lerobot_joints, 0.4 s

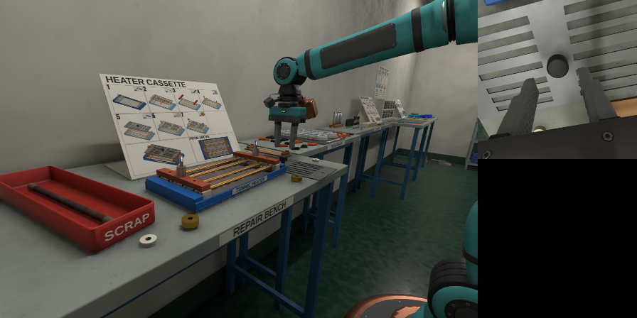R joints -25 -8 112 0 76 88, 519 219 72, 0 0 -100, 89 46 0, 44. Camera -136 673 217, 89 -39 -25, -40 -92 3
{"j1.pos": -25.4, "j2.pos": -7.9, "j3.pos": 111.8, "j4.pos": 0.2, "j5.pos": 76.1, "j6.pos": 88.3, "grip.pos": 40}

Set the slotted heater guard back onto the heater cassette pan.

{"j1.pos": -25.5, "j2.pos": -6.9, "j3.pos": 115.5, "j4.pos": 0.2, "j5.pos": 71.5, "j6.pos": 88.2, "grip.pos": 40}
